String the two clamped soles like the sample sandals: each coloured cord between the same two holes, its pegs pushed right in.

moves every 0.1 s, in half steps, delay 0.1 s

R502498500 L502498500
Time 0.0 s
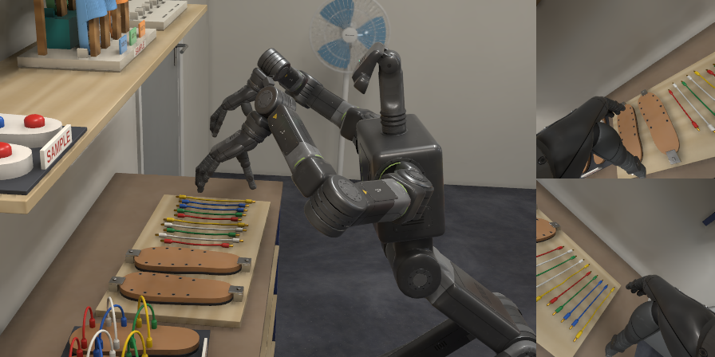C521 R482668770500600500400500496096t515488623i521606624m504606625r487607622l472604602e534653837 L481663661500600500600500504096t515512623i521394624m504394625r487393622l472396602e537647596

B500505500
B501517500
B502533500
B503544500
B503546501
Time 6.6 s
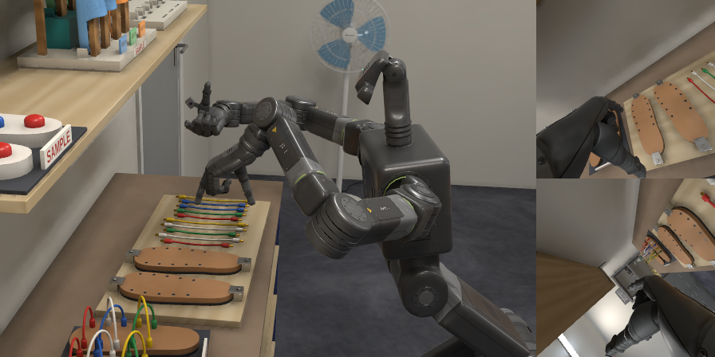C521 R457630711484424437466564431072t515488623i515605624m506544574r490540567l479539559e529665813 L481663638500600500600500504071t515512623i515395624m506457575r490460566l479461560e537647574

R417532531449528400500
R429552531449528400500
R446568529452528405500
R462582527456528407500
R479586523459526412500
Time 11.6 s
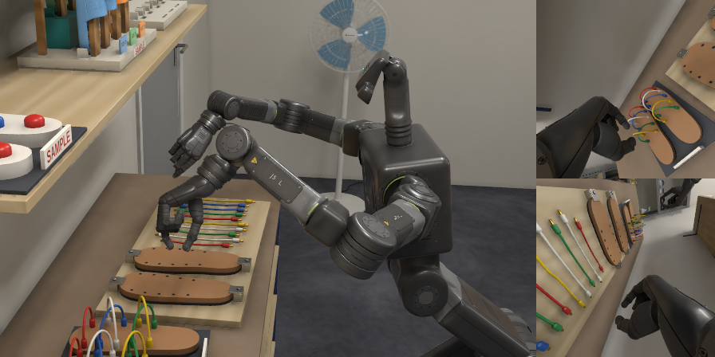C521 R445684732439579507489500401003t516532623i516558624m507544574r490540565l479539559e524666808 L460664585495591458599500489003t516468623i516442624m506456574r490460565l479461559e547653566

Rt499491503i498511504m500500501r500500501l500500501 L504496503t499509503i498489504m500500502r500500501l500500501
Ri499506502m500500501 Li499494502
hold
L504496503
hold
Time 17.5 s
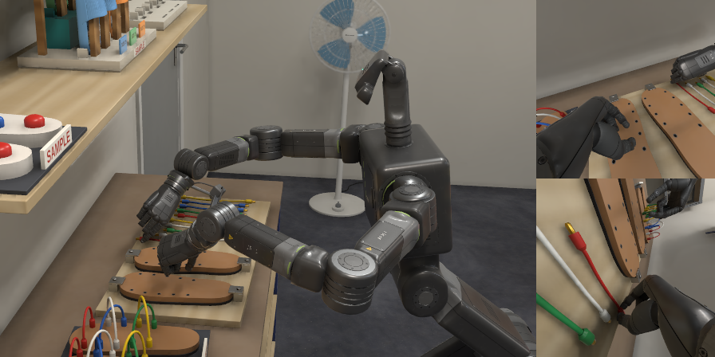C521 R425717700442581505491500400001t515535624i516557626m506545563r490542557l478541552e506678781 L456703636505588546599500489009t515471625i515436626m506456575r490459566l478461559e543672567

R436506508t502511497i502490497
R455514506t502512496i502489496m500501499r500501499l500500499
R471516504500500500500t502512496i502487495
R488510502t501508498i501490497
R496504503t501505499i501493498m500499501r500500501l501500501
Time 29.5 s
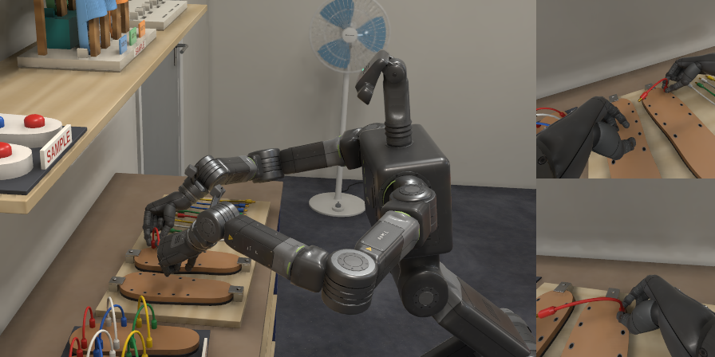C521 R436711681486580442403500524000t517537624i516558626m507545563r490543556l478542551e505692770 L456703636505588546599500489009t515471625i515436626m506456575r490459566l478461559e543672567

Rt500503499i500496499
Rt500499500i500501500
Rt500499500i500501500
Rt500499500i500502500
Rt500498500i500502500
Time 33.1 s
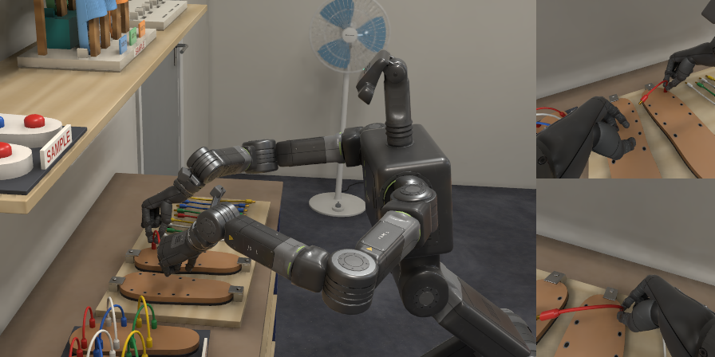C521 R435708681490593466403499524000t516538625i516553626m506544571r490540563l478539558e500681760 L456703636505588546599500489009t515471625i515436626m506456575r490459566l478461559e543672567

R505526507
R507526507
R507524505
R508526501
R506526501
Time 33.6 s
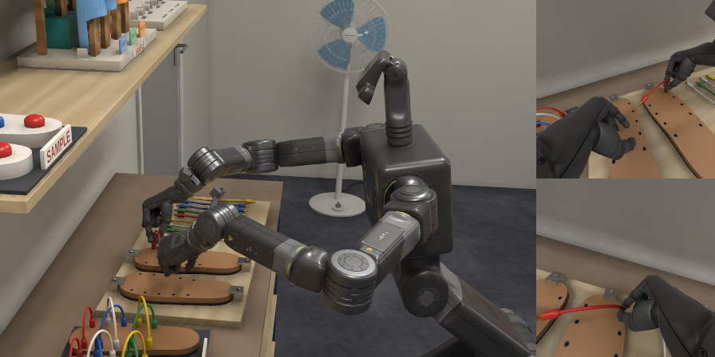C521 R436708681490593465403498524000t516539625i516554626m506544570r490540563l479540557e501682761 L456704636505588546599500489009t515471625i515436626m506456575r490459566l478461559e542672567

R504526501
R502526502
R499524504
R502514502
R502504502
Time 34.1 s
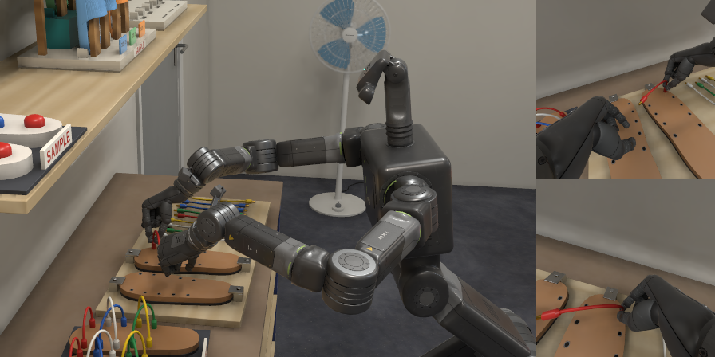C521 R435708681490593466403499524000t516539625i516554626m506544570r490540563l479540557e501682760 L456703636505588546599500489009t515471625i515436626m506456575r490459566l478461559e542672567

R502504502
hold
R504504503
hold
hold
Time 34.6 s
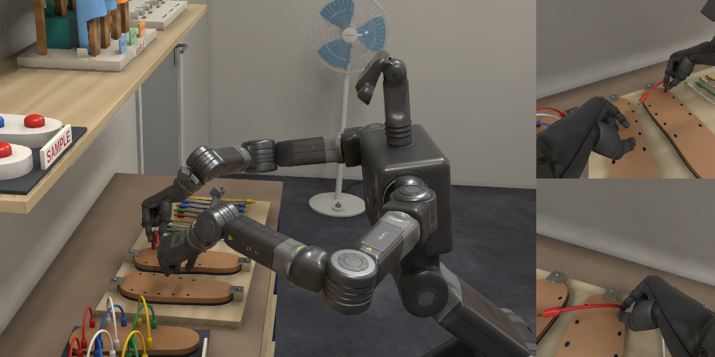C521 R435708681491594466403500524000t515539625i516554626m506544570r490540563l479540557e500681760 L456703636505588546599500489009t515471625i515436626m506456575r490459566l478461559e543672567

hold
hold
Ri502489496
Rt500503498i501495498m500500501r500500501
Rt500495499i500505499m500500503r500500502l500500502
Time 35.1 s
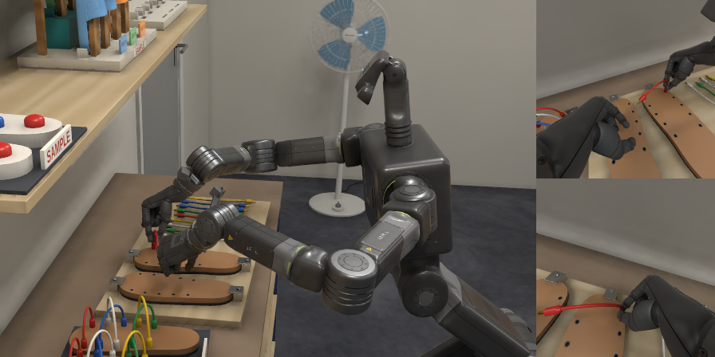C521 R435708681491594466403500524000t515539625i516554626m506544570r490540563l479540557e500681760 L456703636505588546599500489009t515471625i515436626m506456575r490459566l478461559e543672567

Rt500491500i499510499m500500504l500499503
Rt500491500i499510499r500500502
Ri499508500r500500502
Ri499503500r500500501
hold
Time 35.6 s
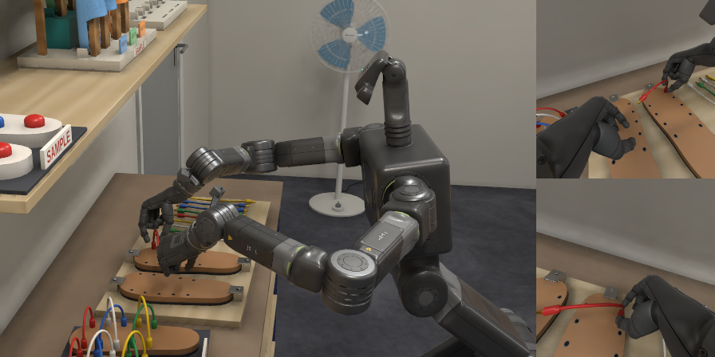C521 R436709681492594467403500524010t515529624i515564625m506544575r490540566l479539560e500681760 L456703636505588546599500489009t515471625i515436626m506456575r490459566l478461559e543672567

hold
hold
R503476506
R504454515t500501500e497472508
R505448537
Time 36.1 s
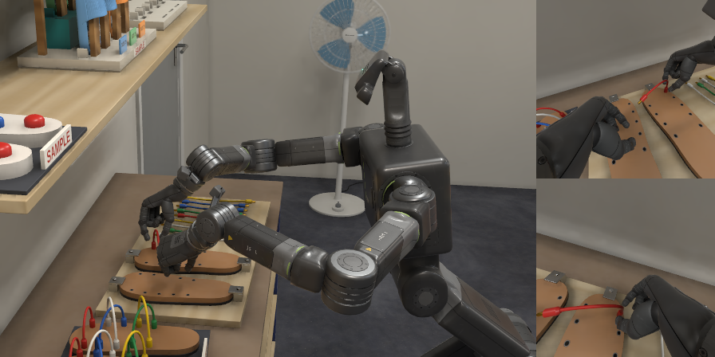C521 R436706681492594467403500524010t515529624i515565625m506544575r490540566l479539560e500681760 L456704636505588546599500489009t515471625i515436626m506456575r490459566l478461559e543672567

R508462562496496499500
R510484590494492501500
R510500608492492501500
R511510614490492501500e544520609
R511510614490490501500e550514606 L502496502
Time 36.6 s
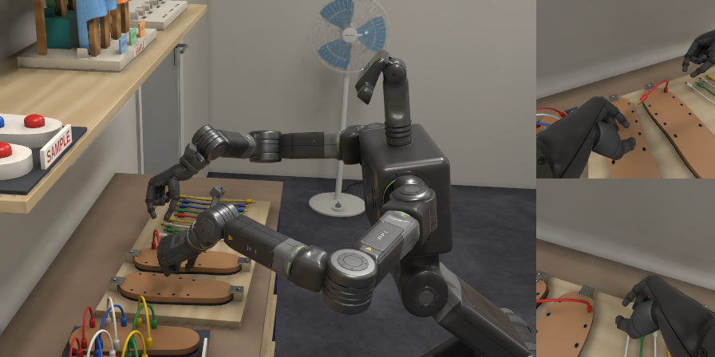C521 R438700702492592462402500520010t515530624i515565625m506544575r490540566l479539560e505680777 L456704636505588546599500489009t515471625i515436626m506456575r490459566l478461559e543672567

R511510614492490501500 L499492506492498501500
R511508614492492501500 L496488512480494499500
R510508602492492501500 L493482519470492498500
R509506584494492501500 L491480521466492495500
R505504549496496501500 L491480521464492497500
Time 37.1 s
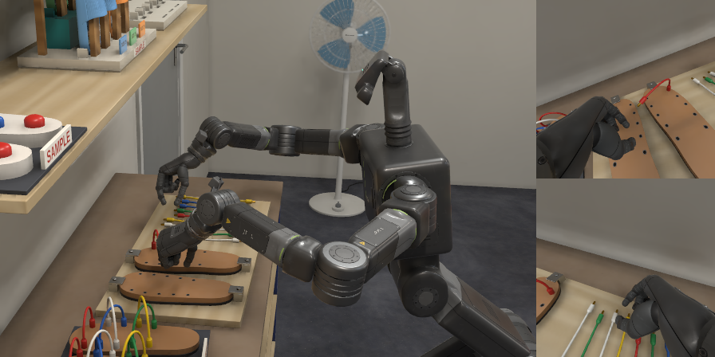C521 R441703729495589455401500512009t515530624i515565625m506544575r490540566l479539560e520683801 L455701638504594533600498493009t515471625i515436626m506456575r490459566l478461559e538669569

L491482521464490497500
R502498498 L491482521464490497500
L489482519464492497500e449460552
L491480521464492497500
L491480521462492497500
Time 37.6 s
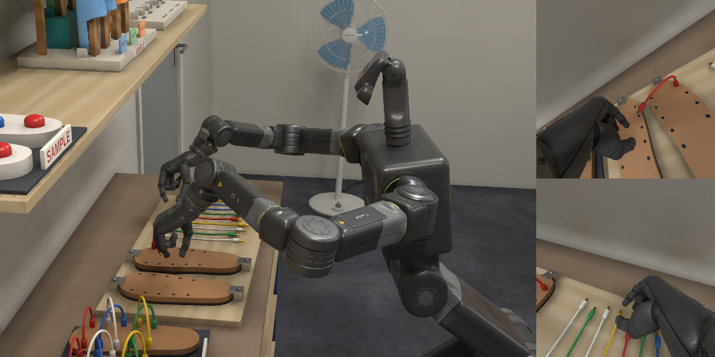C521 R441704733495588453401500511009t515530624i515565625m506544575r490540566l479539560e524684806 L452697642506600501600494502009t515471625i515436626m506456575r490459566l478461559e526661581

L491482521464490497500
L491484521464490497500
L491486523464492497500
L489490525464492497500
L484496530464492497500
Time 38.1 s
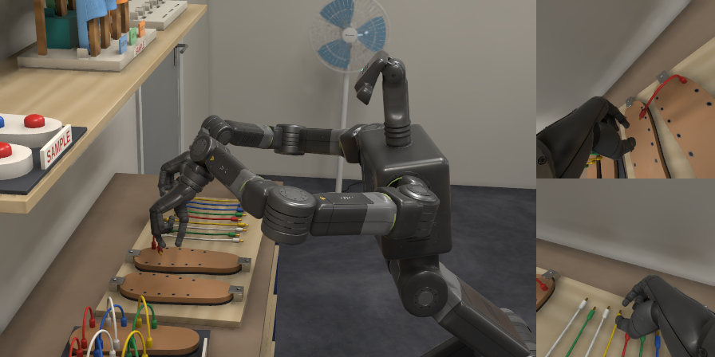C521 R441704733495588453401500511009t515530624i515565625m506544575r490540566l479539560e524684806 L449693647509595470599494513009t515471625i515436626m506456575r490459566l478461559e515652597

L479504534464492497500
L477510537464492497500
L477510537464490497500e474494603
L481510534468492498500
L487506524474494498500
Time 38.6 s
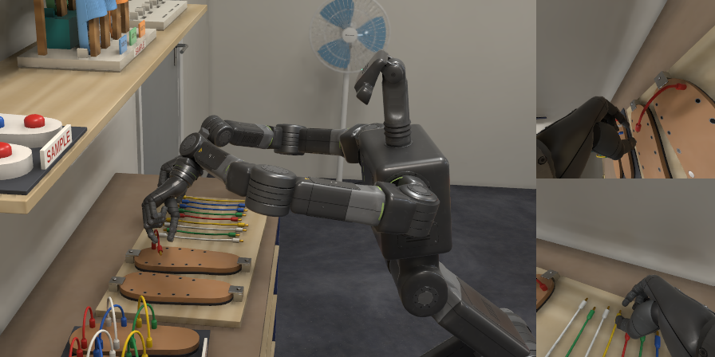C521 R441704733495588453401500511009t515530624i515565625m506544575r490540566l479539560e524684806 L443695656515580442597497522009t515471625i515436626m506456575r490459566l478461559e506650621

L492504513
L498500502
L503498496500500500500
hold
hold
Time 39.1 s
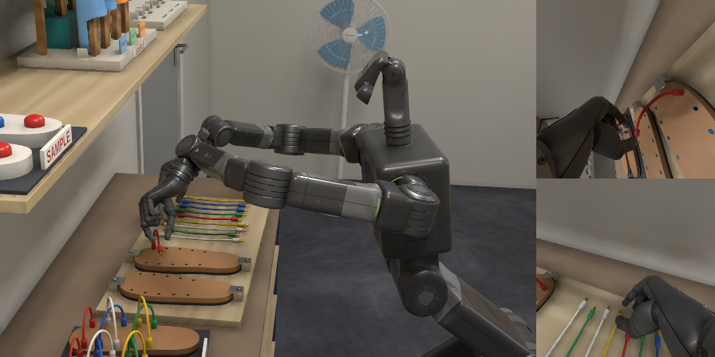C521 R441704733495588453401500511009t515530624i515565625m506544575r490540566l479539560e524684806 L442695658517574435597499525009t515471625i515436626m506456575r490459566l478461559e505650632

hold
hold
hold
R503498496 L503500496
hold
L503498496
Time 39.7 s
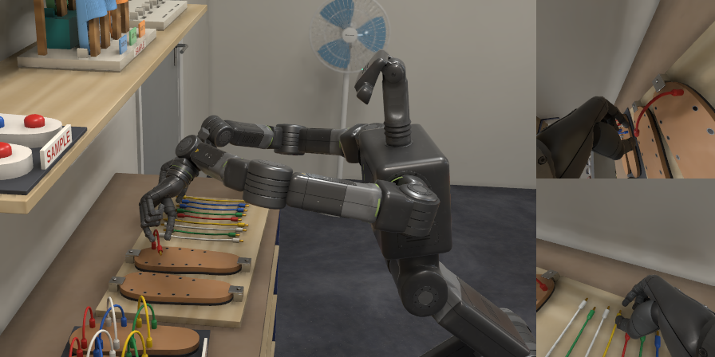C521 R441704733495588453401500511009t515530624i515565625m506544575r490540566l479539560e524684806 L442696658517574435597499524009t515471625i515436626m506456575r490459566l478461559e505650632

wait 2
L503508494
L505518491
L506526489
L504522488
L503514492
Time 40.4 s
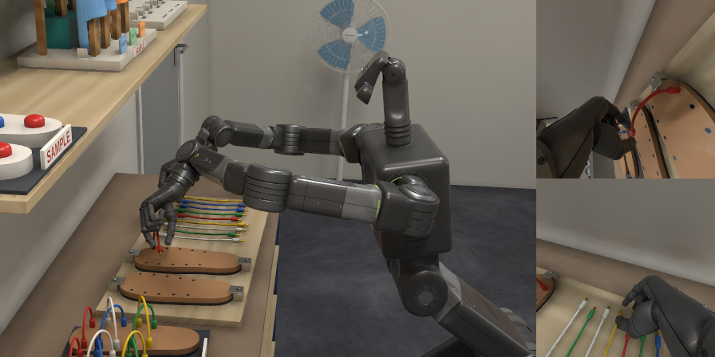C521 R441704733495588453401500511009t515530624i515565625m506544575r490540566l479539560e524684805 L442699657517574435597499524009t515471625i515436626m506456575r490459566l478461559e504652630

hold
hold
hold
Lt500494500i500506500
hold
Lt500494500i501507500
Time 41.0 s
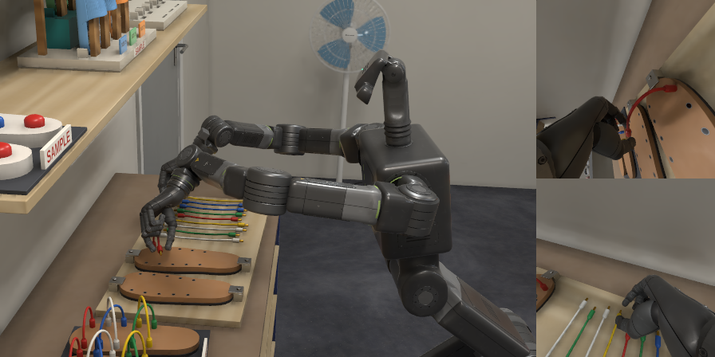C521 R441704733495588453401500511009t515530624i515565625m506544575r490540566l479539560e524684806 L442701656517574435597499524008t515470625i515437626m506456575r490459566l478461559e504653629

Lt500495500i501507500
Lt500496499i501505499m500500499
Lt501491497i502510496m500500497r500500498l501500498
Lt502485494i503515493r500500497
Lt502483494m500500497l501500497
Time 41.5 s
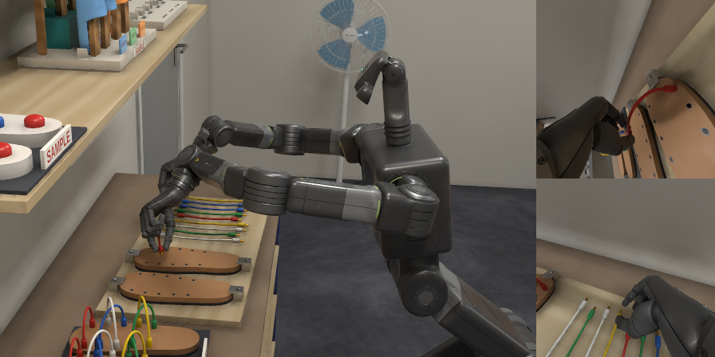C521 R441704733495588453401500511009t515530624i515565625m506544575r490540566l479539560e524684805 L442701656517574435597499524001t515466625i516443626m506456574r490459565l479461559e504653629

Lt502483494i502516494m500500497r500500497
Lm500500497r500500497l501500497
Lm500500497
Lm500500497r500500497l500500498
Lm500500497l500500498
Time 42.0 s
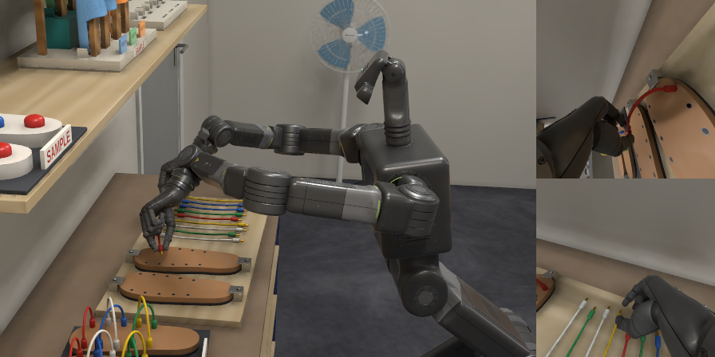C521 R441704733495588453401500511009t515530624i515565625m506544575r490540566l479539560e524684805 L442701656517574435597499524000t515464624i516443626m506456569r490460561l479461555e504653629

hold
L500494498506502501500m500500497r500499498l500499498
L500488498516502504500
L499484496527504506500
L499482496535504507500m500499498r499499498l500499499
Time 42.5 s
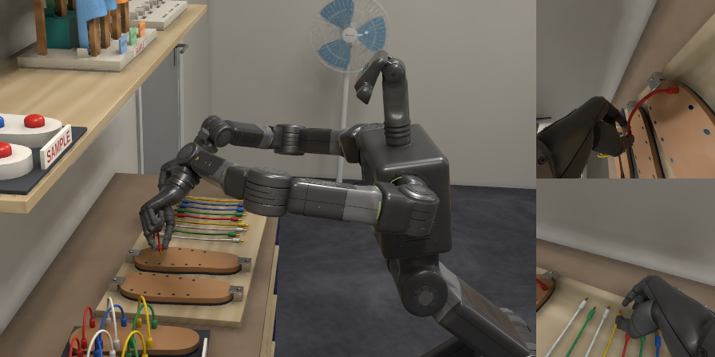C521 R441704733495588453401500511009t515530624i515565625m506544575r490540566l479539560e524684805 L442700656515579441597498523000t515464624i516443626m506456565r490459558l479460552e505653627

L496484497538504505500
L496488499538504505500e513502451
R501498490 L494492497537506507500t503483495r500498499l500499500e515502448
R500498474 L494492497539506507500e515510448
R498496453 L494496497540504505500
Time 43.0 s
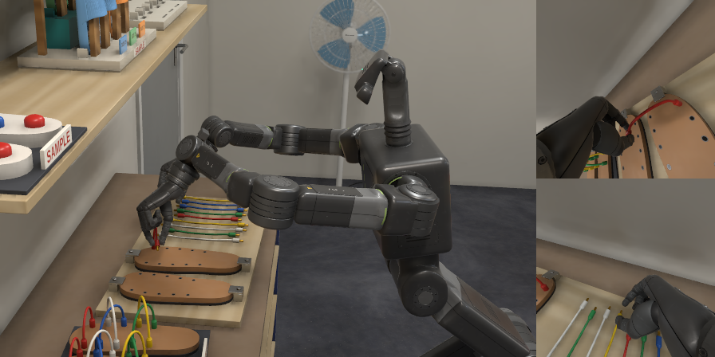C521 R441704732495588453401500511009t515530624i515565625m506544575r490540566l479539560e524684805 L440698657509595470598497518000t515464624i516443626m506455563r490457556l478459551e508653613

R496496439 L494498497540504505500
R495498433 L496498497539506507500
R497498431e465498457 L495496495539506507500
R497496433 L494496497539504507500
R497496435 L494498499540504505500
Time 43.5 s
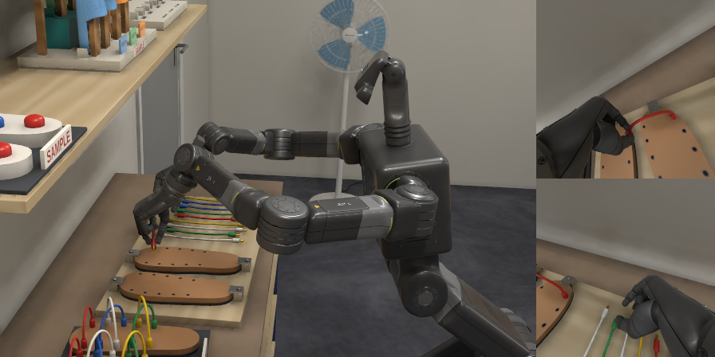C521 R439704716495588453401500511009t515530624i515565625m506544575r490540566l479539560e516684796 L438698658504600505599496512000t515464625i516443626m506455563r490457556l478458551e512659600

R498496437 L496498499538506505500
R497498447 L494500497537506507500
R499496464 L494502499537504507500
R500498484 L494508499538504505500e522534473
L496516501534504505500
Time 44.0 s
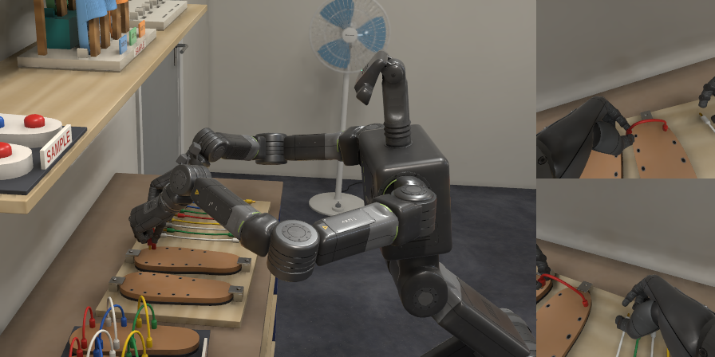C521 R438703703495588454401500511009t515530624i515565625m506544575r490540566l479539560e509684786 L436698659500593538600498506000t515464625i516443626m506455563r490457556l478458551e517668590

L496528501527504506500
L496536503522502505500
L496536501518502502500
L498524500512502502500
L502510500
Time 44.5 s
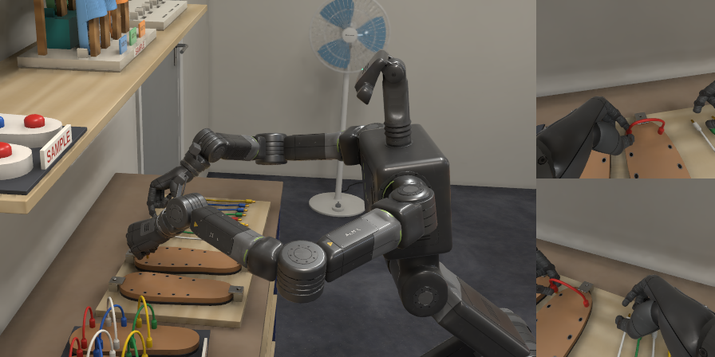C521 R438704703495588453401500511009t515530624i515565625m506544575r490540566l479539560e509684785 L434706660499582557600499503000t515464625i516443626m506455563r490457556l478458551e522678586

hold
hold
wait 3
L502496502
L501496504
hold
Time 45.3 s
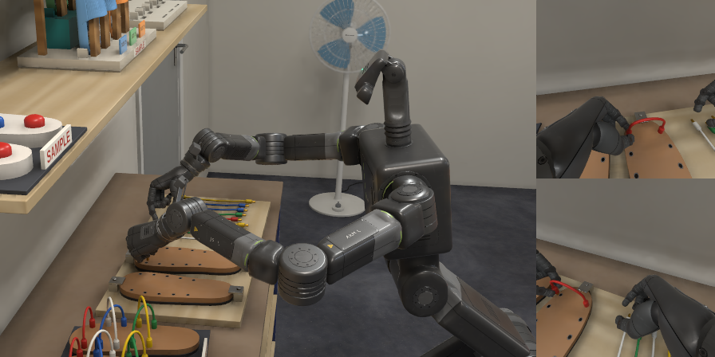C521 R438704703495588453401500511009t515530624i515565625m506544575r490540566l479539560e509684785 L434707660499582558600500503000t515464625i516443626m506455563r490457556l478458551e522679586

hold
Lt504484494
L500498500
L498502500
L496504499
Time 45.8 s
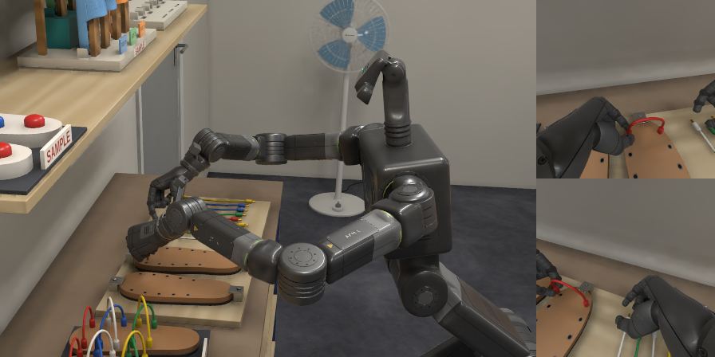C521 R438704703495588453401500511009t515530624i515565625m506544575r490540566l479539560e509684785 L434707661499582557600500503000t516464625i516443626m506455563r490457556l478458551e522679586

hold
L500500500
L502502500
L502508500
L502510500
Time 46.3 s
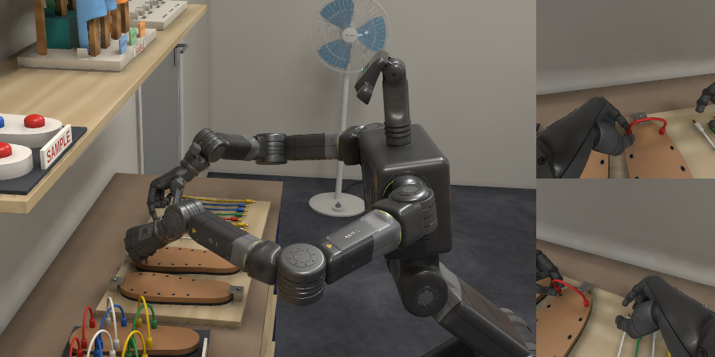C521 R438704703495588453401500511009t515530624i515565625m506544575r490540566l479539560e509684785 L433708661499582558600500503000t516464624i516443626m506455563r490457556l478458551e522680587

L502510500
hold
hold
hold
L504506499502500502500t502476490i505524489r500500501
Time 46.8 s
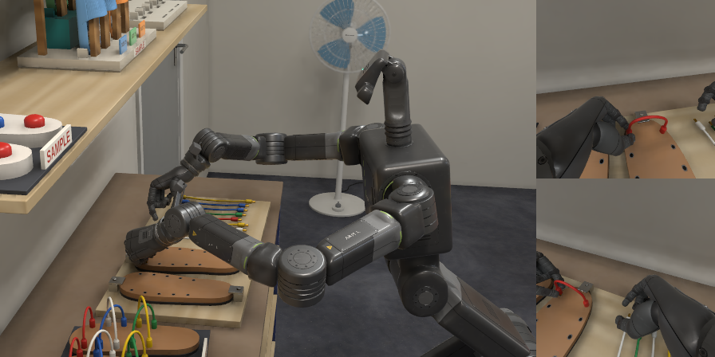C521 R438704703495588453401500511009t515530624i515565625m506544575r490540566l479539560e509684785 L433709661498582558600500503000t517464624i516443626m506455563r490457556l478458551e522680587

L508508497503500504500t502470486i506530485
L508512497
L506516499t502470486i506531484r500500499
L504518499
L504516499
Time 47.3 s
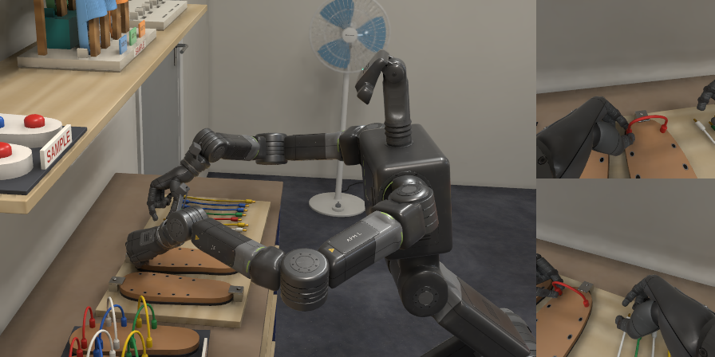C521 R438704703495588453401500511009t515530624i515565625m506544575r490540566l479539560e509684785 L433710660496580559600503503000t517463624i516443626m506455563r490457556l478458551e523682585

L506516499
L506514497
L508514499
L508514501
hold
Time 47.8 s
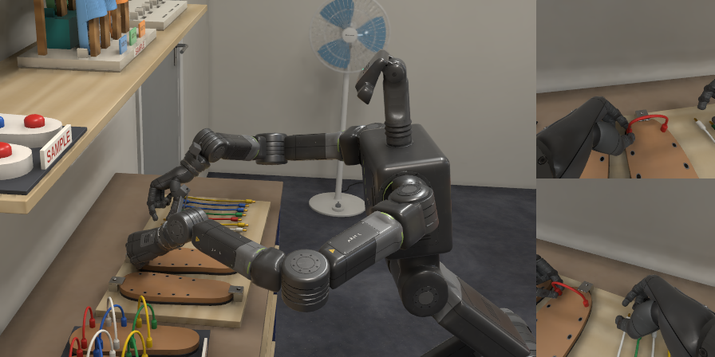C521 R438704703495588453401500511009t515530624i515565625m506544575r490540566l479539560e509684785 L434711660496580560600503503000t517463624i517443626m506455563r490457556l478458551e524682585

L506514503
R502496500 L501508504
L500504502
L502504502
L502504502
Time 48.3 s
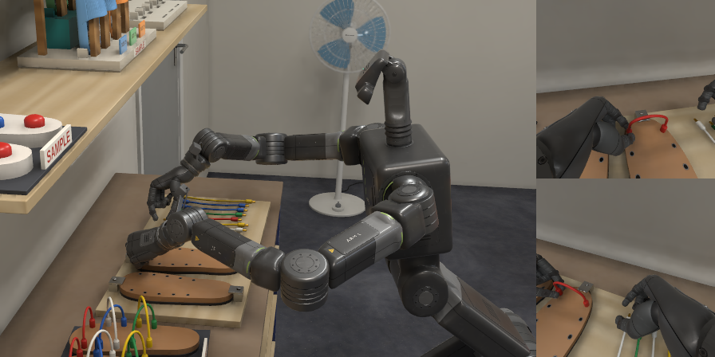C521 R438704703495588453401500511009t515530624i515565625m506544575r490540566l479539560e509684785 L433710660496580559600503503000t517463624i517443626m506455563r490457556l478458551e523682586

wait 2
Lt501477491i504524489
Lt500492497i501509497
Lt500501500i500499500
Lt500501500i500499500
Lt500501500i500498500
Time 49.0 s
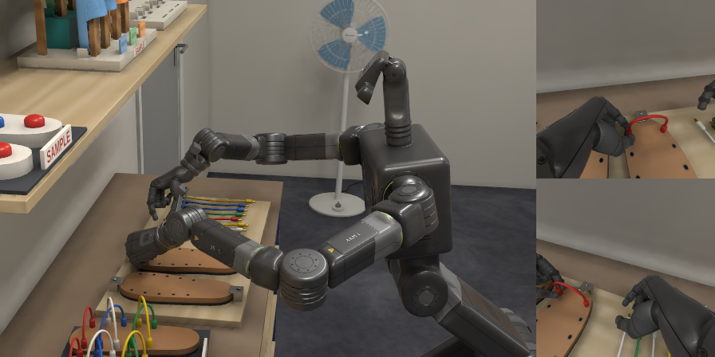C521 R438703703495588453401500511009t515530624i515565625m506544575r490540566l479539560e509684785 L433711660496581559600502503001t517465624i516442626m506455563r490457556l478458551e523682586

Lt500502500i500498500
Lt500503500i500496500
Lt500503500
Lm500501503r500502502l500501502
Lt499501500i499500500m500502504r500501504l501502503
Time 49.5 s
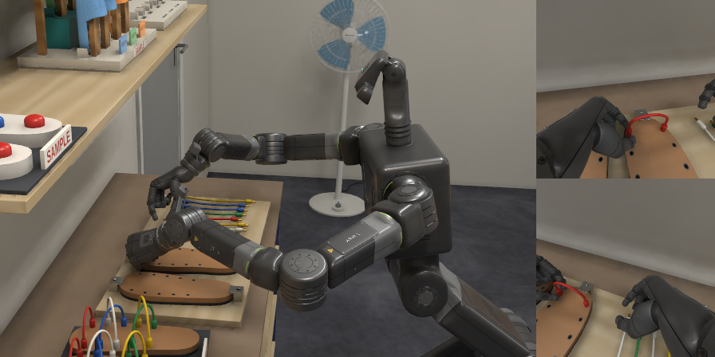C521 R438703703495588453401500511009t515530624i515565625m506544575r490540566l479539560e509684785 L433711660497581559600502503007t517469624i516437626m506455563r490457556l478458551e523682586

L502496500498500500500t499500500m500501508r500502507l501502506
L502490502488500498500l500500504
L503482506480500499500i500501499r500500504l500500503
L503478508476500499500m500500502r500500502l500500502e480464515
L503478506474498497500m500500502r500500502
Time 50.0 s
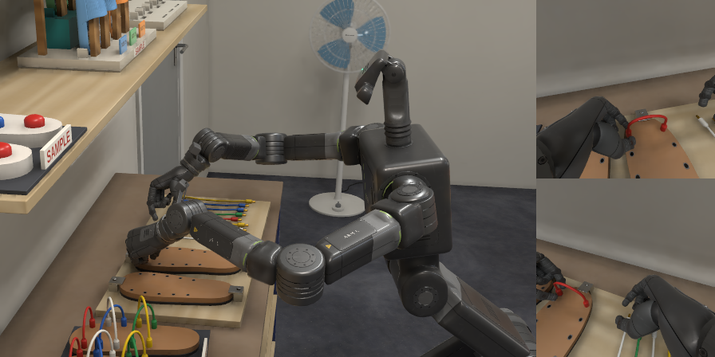C521 R438703703495588453401500511009t515530624i515565625m506544575r490540566l479539560e509684785 L433710661497586551600502503006t516469624i516438625m507456571r490459563l478460557e521680587

L503478508474498497500m500500502
L503480508476500497500m500500502r500500502l501500501
L503486504484500498500r500501501
hold
Ll500501501
